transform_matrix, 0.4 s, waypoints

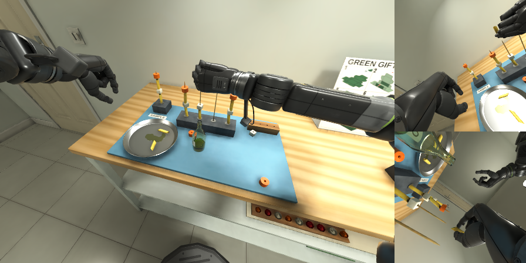R 594 -91 242, 99 11 -5, -11 99 0, 1, tips 15 36 124, 16 59 126, 6 44 73, -10 40 64, -22 39 58. L 521 172 225, 34 -6 -94, -90 27 -34, 10, tips 15 -29 125, 15 -64 126, 6 -44 74, -10 -40 66, -22 -39 59. Base. Head -8 35. Camera 161 -12 409, 71 -11 -70, -14 -99 2
right matrix: -0.048 -0.114 0.992 0.594 -0.009 0.993 0.114 -0.091 -0.999 -0.003 -0.048 0.242; gripper: 0.001; thumb: 0.015 0.036 0.124; index: 0.016 0.059 0.126; middle: 0.006 0.044 0.073; ring: -0.010 0.040 0.064; little: -0.022 0.039 0.058
left matrix: -0.272 -0.901 0.337 0.521 -0.962 0.268 -0.058 0.172 -0.038 -0.340 -0.940 0.225; gripper: 0.010; thumb: 0.015 -0.029 0.125; index: 0.015 -0.064 0.126; middle: 0.006 -0.044 0.074; ring: -0.010 -0.040 0.066; little: -0.022 -0.039 0.059
base: 0.000 0.000 0.000
head: -0.138 0.611

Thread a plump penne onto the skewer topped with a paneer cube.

right matrix: -0.021 -0.125 0.992 0.596 -0.011 0.992 0.125 -0.094 -1.000 -0.009 -0.022 0.234; gripper: 0.000; thumb: 0.015 0.037 0.125; index: 0.016 0.057 0.125; middle: 0.006 0.044 0.072; little: -0.021 0.039 0.058
left matrix: -0.280 -0.899 0.338 0.520 -0.959 0.276 -0.061 0.173 -0.039 -0.341 -0.939 0.225; thumb: 0.015 -0.029 0.124; middle: 0.007 -0.044 0.073; ring: -0.010 -0.040 0.065; little: -0.021 -0.039 0.059
base: 0.000 0.000 0.001
